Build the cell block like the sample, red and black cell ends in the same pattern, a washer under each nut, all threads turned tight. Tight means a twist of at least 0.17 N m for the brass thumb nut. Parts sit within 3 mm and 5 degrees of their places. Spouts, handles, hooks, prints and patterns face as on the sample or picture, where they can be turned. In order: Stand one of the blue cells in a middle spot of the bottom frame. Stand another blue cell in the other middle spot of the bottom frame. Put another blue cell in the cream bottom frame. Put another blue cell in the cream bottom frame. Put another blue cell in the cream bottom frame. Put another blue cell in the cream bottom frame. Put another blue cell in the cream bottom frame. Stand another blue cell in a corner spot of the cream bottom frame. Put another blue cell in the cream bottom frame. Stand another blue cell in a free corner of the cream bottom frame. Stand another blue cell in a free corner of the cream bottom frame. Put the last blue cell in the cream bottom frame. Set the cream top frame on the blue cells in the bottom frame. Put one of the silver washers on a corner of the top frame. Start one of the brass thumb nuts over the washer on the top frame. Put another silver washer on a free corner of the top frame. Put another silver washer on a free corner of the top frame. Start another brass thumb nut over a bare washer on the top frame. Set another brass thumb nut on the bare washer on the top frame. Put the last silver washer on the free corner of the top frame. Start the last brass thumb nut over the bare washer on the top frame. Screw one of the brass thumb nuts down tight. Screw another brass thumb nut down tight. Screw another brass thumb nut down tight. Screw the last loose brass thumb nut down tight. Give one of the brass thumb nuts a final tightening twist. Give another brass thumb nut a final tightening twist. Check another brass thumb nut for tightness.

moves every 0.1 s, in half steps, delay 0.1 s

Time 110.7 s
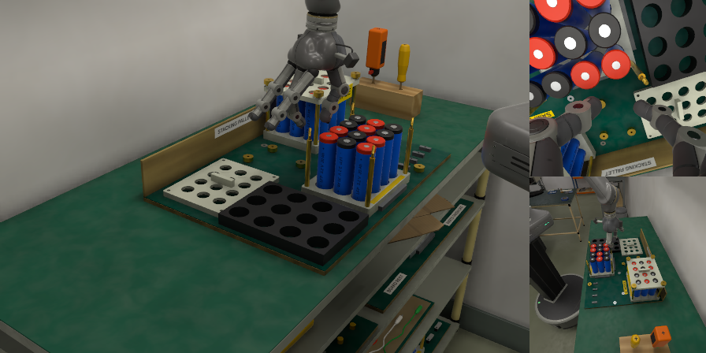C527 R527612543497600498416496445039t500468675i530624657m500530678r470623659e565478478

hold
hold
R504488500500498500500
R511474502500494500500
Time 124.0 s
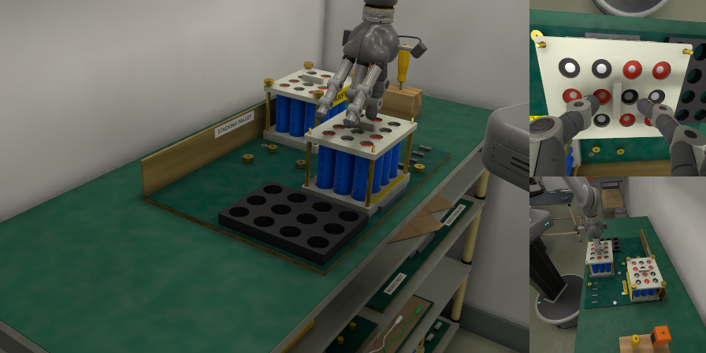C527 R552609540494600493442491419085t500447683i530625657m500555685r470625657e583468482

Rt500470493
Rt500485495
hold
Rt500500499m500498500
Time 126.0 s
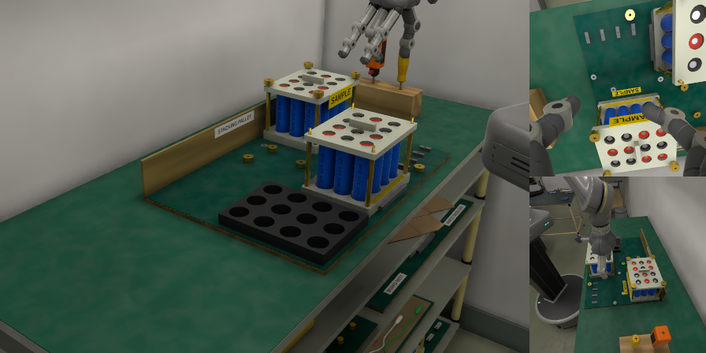C527 R574594596499600499425498434069t500444676i530625657m500536665r470625657e582484510

R524572558504506498500t500512492m500490497
R515588537503504499500t500512488m500488500
R508598518t500513484m500495500
R503600507t500512488m500495500e485550529
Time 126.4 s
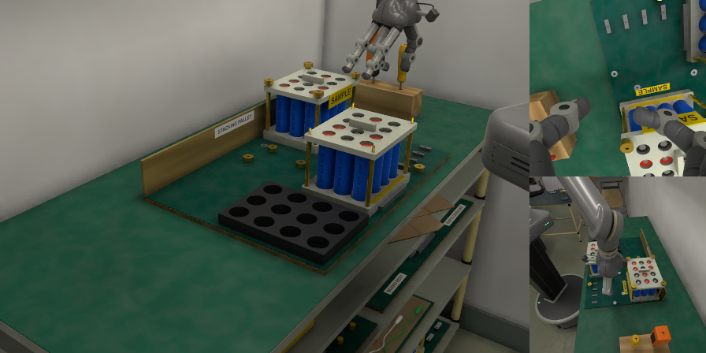C527 R579611607500600499422499438043t500458668i530625657m500524660r470625657e581497522

R500602500t500509493m500497500
R498602499t500507497
R498596499t500505500
R498588499502502501500t500505501
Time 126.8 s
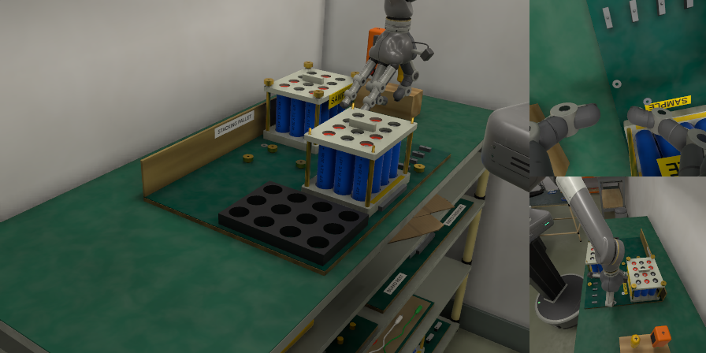C527 R579633608500600499422500438028t500469657i530625657m500521660r470625657e579509528

R499566497t500507501e492538514
R499542497
R498520499t500502500
Rt500501499i500498501m500497499r500498502
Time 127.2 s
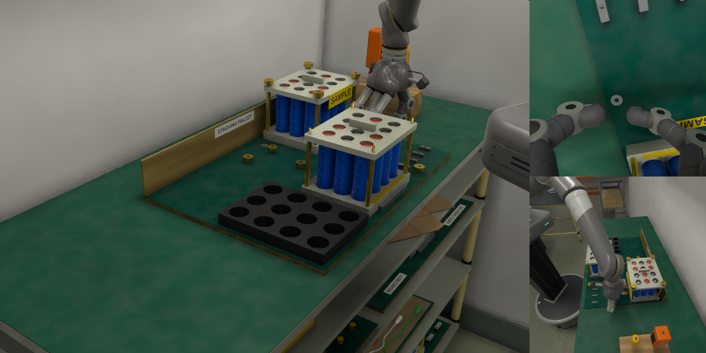C527 R579646607500600499421500438021t500475658i530625657m500520660r470625657e578515531

R502500501i500501500m500500499r500499500
Rt500501499i500500501m500498499r500499501
R500500500t500502500i500501499m500501500r500501499
R500510500
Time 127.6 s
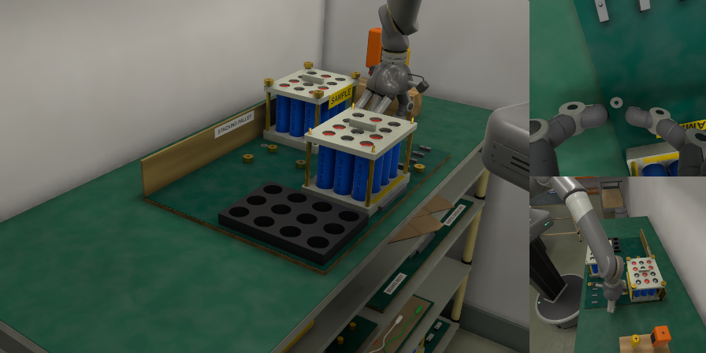C527 R579647607500600500421500438019t500476658i530625656m500519659r470624658e578515531

R500522500
R502524501i500505496
R500520500i500505496
R498512499
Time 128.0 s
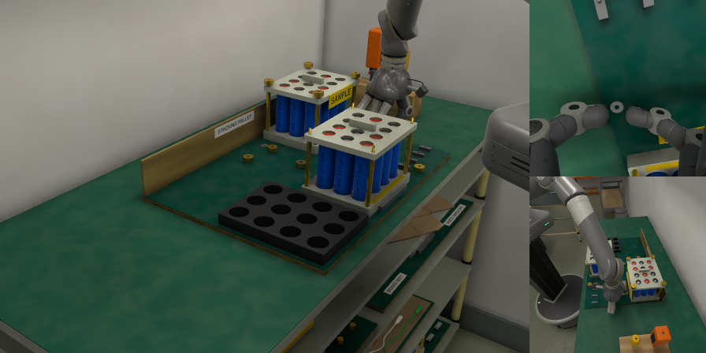C527 R579651608500600500421500438019t500478658i530621660m500519660r470625657e578518532

hold
R500500500t500502500m500498500
Rt500505500m500496500
hold
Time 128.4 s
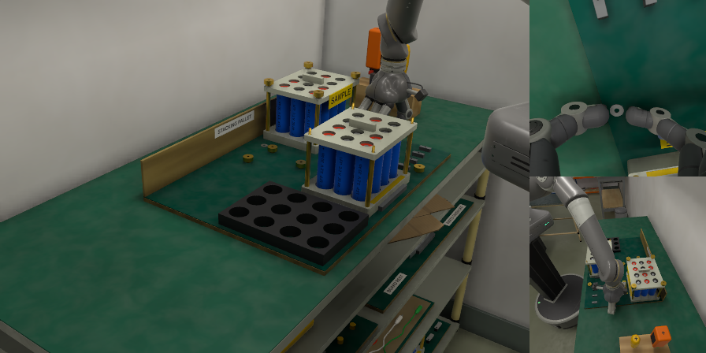C527 R579652607500600500421500438016t500479658i530625657m500518660r470625657e578518532

Rt500504500m500496500
Rt500504500m500496500
Rm500496500
Rt500504500m500496500
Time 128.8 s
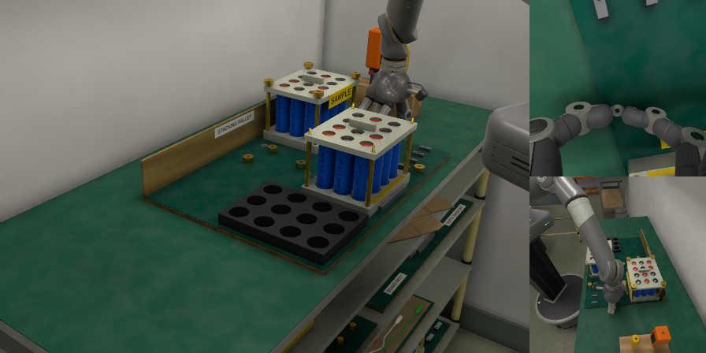C527 R579652608500600500421500438009t500483658i530625657m500514660r470625657e578518532

Rt500500499m500498499r500499501
Rt500502498i500496503m500496497r500494505
Ri500493506m500495497r500493506
Rt500503498i500493506r500493506
Ri500492506m500495498r500492506
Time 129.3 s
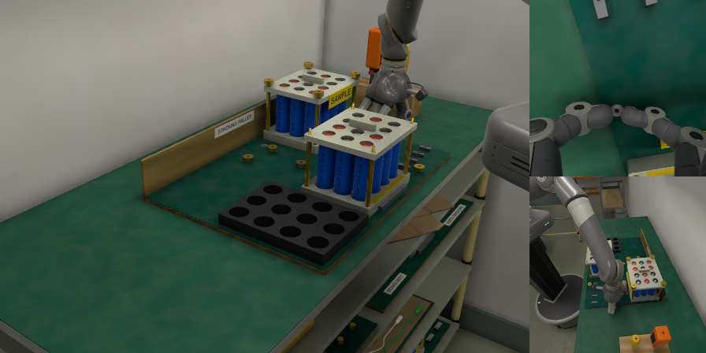C527 R579652607500600500421500438008t500482658i530620661m500514660r470620661e578518532

Ri500492506r500492506
R502502501i500492506r500492506
Ri500492506r500492506
hold
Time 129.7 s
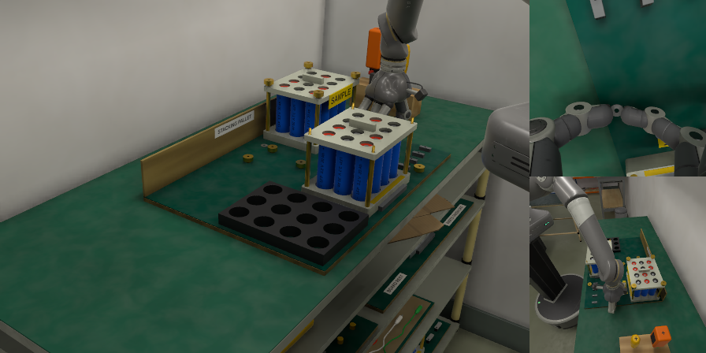C527 R579651607499600499421499438008t500482658i530617664m500514660r470617664e579518533

hold
R505498503i500492506r500492506
R505494503
R505488503r500494504
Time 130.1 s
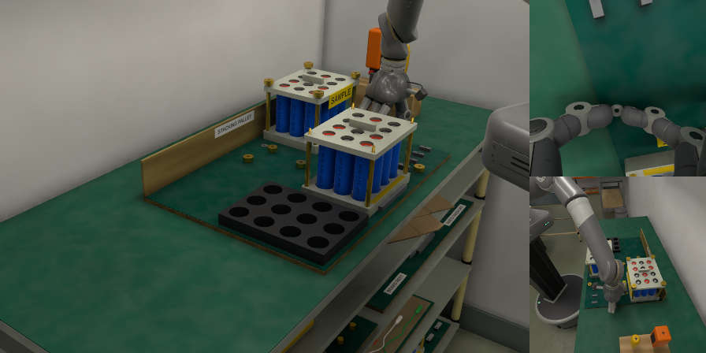C527 R579651607498600499422498438008t500482658i530615665m500514660r470615665e579518533

R503482502i500497502r500498501
R502470501
R498456499r500498501
R498432499i500499500r500496503e495460476
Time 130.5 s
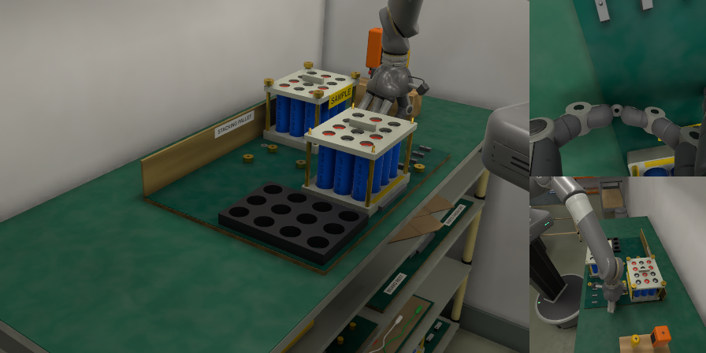C527 R580647607500600500421499438008t500482658i530609669m500514660r470610669e579515531

R500414500e497450470
R500404500i500497501e504444470
R496402495i500495503r500501499e503444467
R489404484500506500500i500494503r500503497
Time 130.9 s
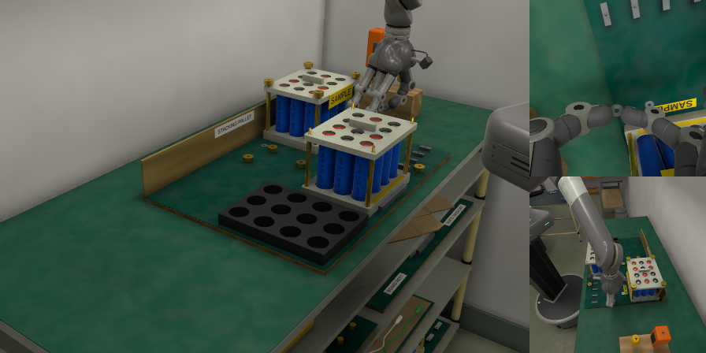C527 R579627607500600500421500438008t500482658i530607670m500514660r470606671e579501524

R476410470500512500500i500494503r500503498
R465428449498516499500r500499501
R454448436498520499500i500498501r500495503
R446470426498524499500r500498501e465468433
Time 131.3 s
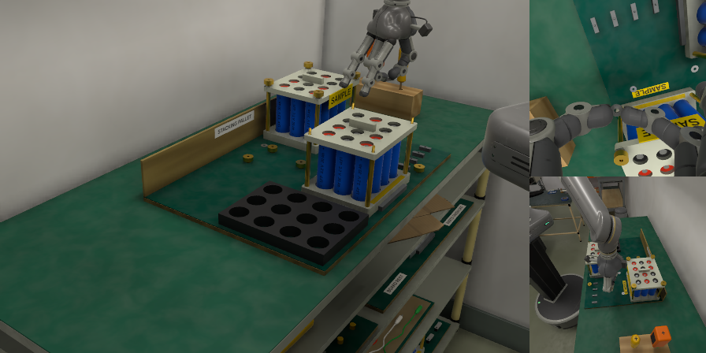C527 R573609599499600501416500446008t500482658i530601673m500514660r470608670e577489511

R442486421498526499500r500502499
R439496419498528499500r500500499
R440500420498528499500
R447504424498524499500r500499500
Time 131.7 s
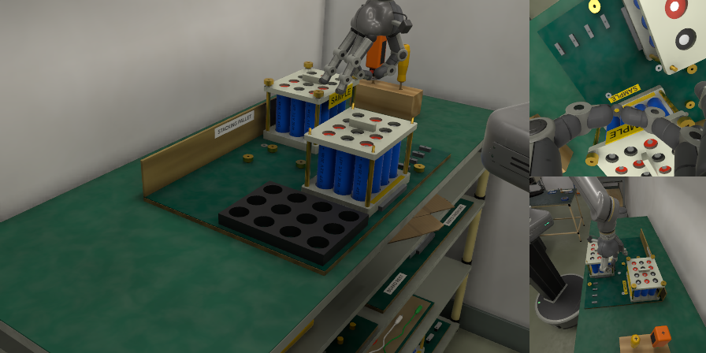C527 R560606582500600501406500465008t500482658i530600674m500514660r470606671e570483497

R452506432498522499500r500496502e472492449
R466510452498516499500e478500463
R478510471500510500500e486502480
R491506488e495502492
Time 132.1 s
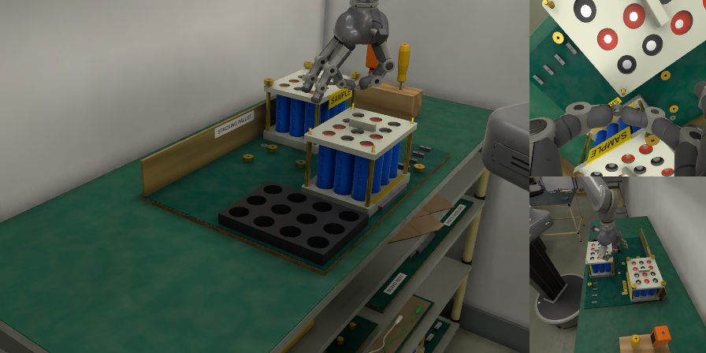C527 R551608569500600501402501479005t500483657i530600674m500512659r470602673e565482488

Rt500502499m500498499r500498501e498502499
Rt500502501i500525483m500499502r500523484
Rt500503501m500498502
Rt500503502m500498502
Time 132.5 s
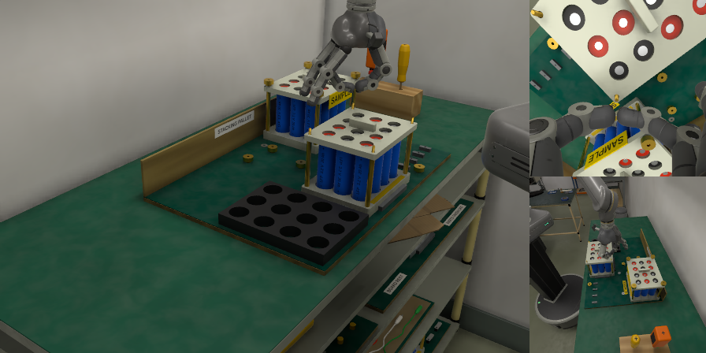C527 R551608568500600501402500480000t500486657i530612667m500509659r470611668e565482488

Rt500504501i500507494
R500502500t500502500m500499500
R499512502t500502499i500499501m500496498r500499501
R498518503i500496503r500495504
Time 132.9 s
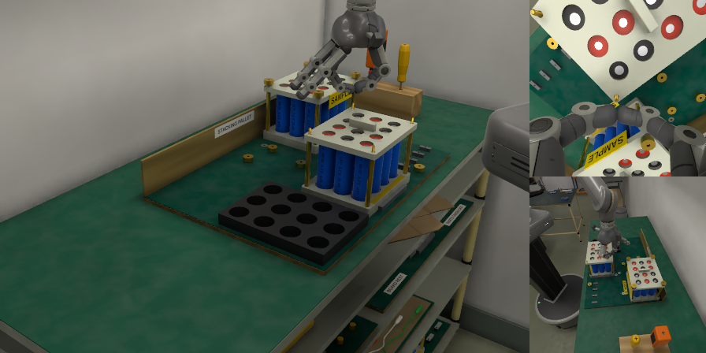C527 R550608568500600501402500480000t500488658i530625657m500509661r470624658e565483488

Ri500494505r500493506
Ri500495504r500493506
Ri500493505r500493505
R502498501500504500500t500501500m500498499r500495503
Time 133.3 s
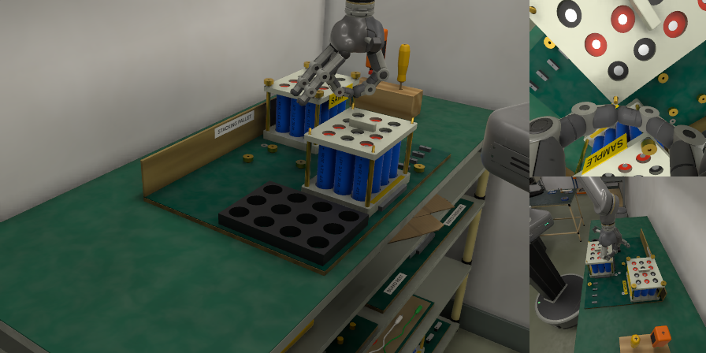C527 R550610568500600501402500480000t500488658i530619662m500508660r470618663e564484489

R505490508498514499500t500491508i500499501m500509507r500501499
R510482515497526501500t500475514i500507495m500524512r500508494
R517482526495546501500t500464516i500510492m500539516r500511492
R522486537493564503500m500533512
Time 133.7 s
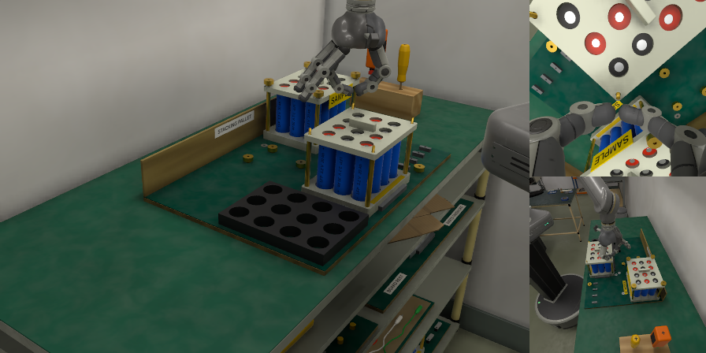C527 R552608570500600499400500494022t500476667i530620661m500521669r470619662e564485490

R526490543493574503500e488528528
R528494542492578505500i500503497e487532530
R529496541494578506500r500502498e493530531
R530498543496578507500t500499499e496526530
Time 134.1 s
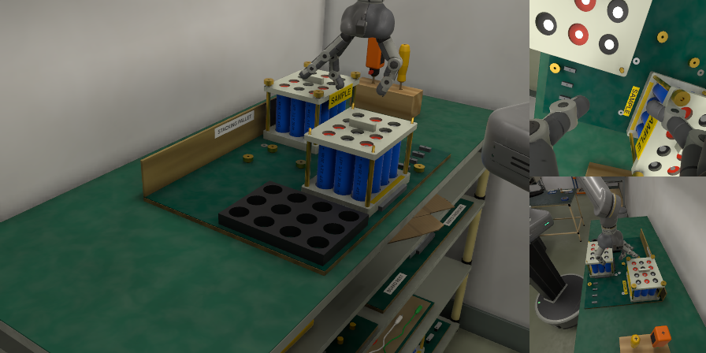C527 R557606580496600495413499550074t500450677i530622659m500548678r470623659e562491497

R530498543495578509500e497526528
R528500542497578510500
R529502541499578509500t500499500r500503497
R529500541500578507500
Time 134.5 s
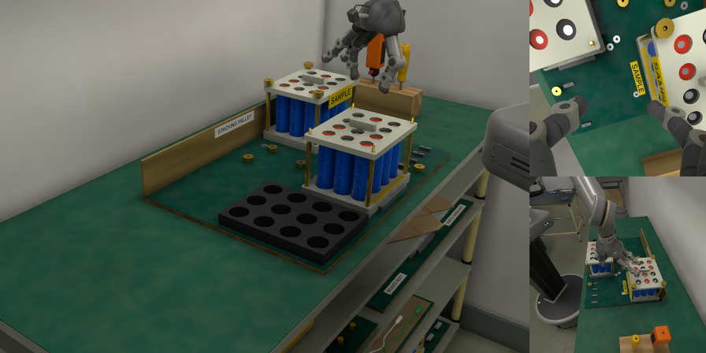C527 R563606589487599497457497590075t500450676i530623659m500548678r470623659e561497502

R528504540502578508500e485528510
R526510539502578508500e480534507
R526518539504578509500e478538506
R527526541505578508500e475546504
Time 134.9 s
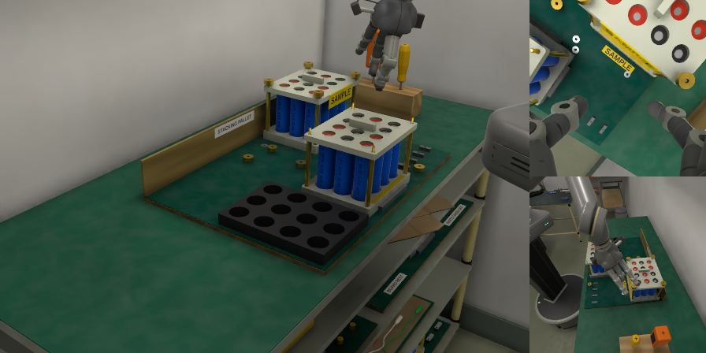C527 R569607598482598507516496599075t500450676i530623659m500548678r470622659e558504505

R528540540506578506500e467560504
R524558538507572504500
R518580529507556504500
R513592517506536501500
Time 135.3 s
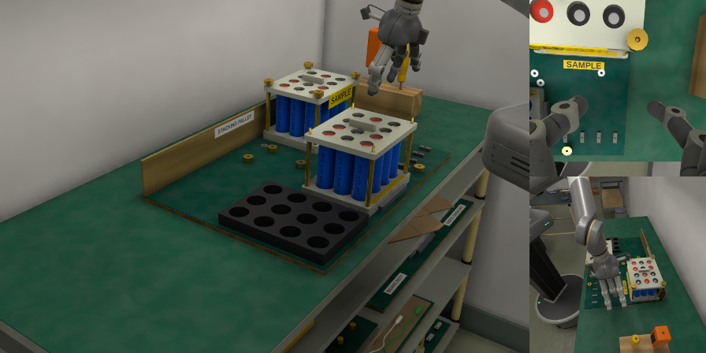C527 R575618607486597520567494574075t500450676i530623659m500548678r470622659e551519507

R508590507504518500500e485564510
R502580501e489556507
R500558500
R499536497
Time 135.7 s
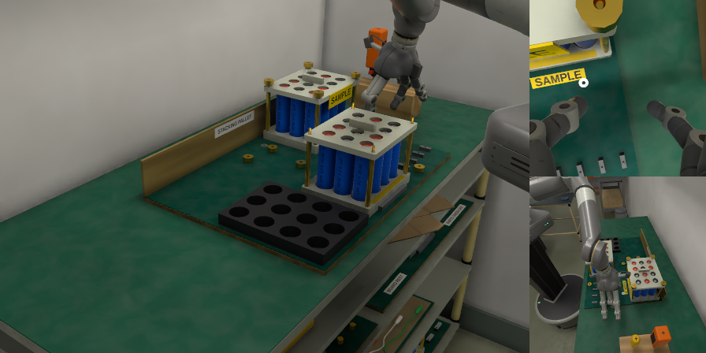C527 R576636609488596523575493565075t500450676i530622659m500548678r470622659e549530509

R499514497
R501504498
hold
R500500500
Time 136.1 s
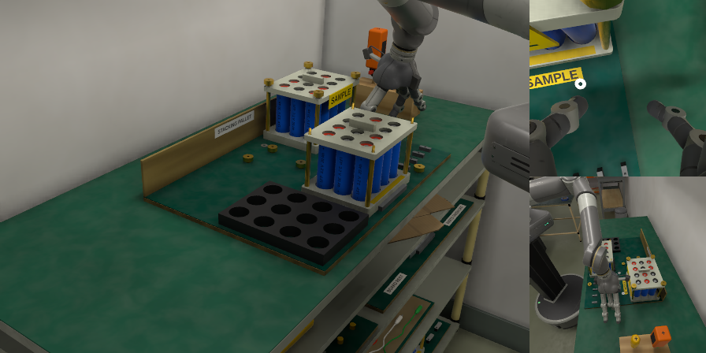C527 R576639609488596524575493566075t500450676i530623659m500548678r470622659e549531509

R496502502
R489512510
R484524519
R481530524
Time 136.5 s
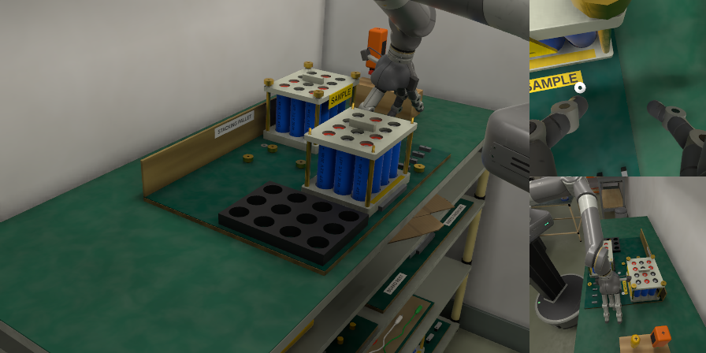C527 R574642611488596524575493566075t500450676i530623659m500548678r470622659e550534511

R485528521
R496518511
R506506501
R522502494
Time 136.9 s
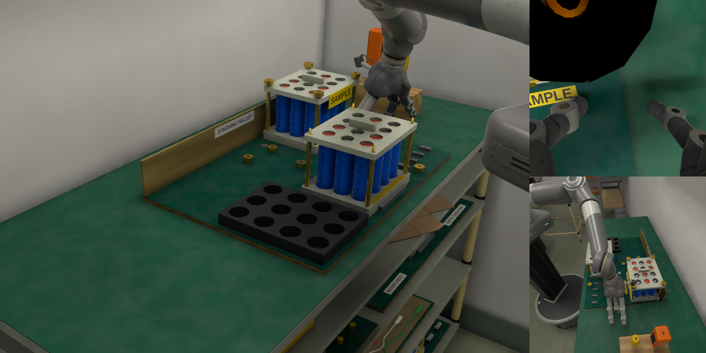C527 R572646614488596524575493566075t500450676i530623659m500548678r470622659e551537513

R532502493
R537502492
R540502491
R538502490e504500505
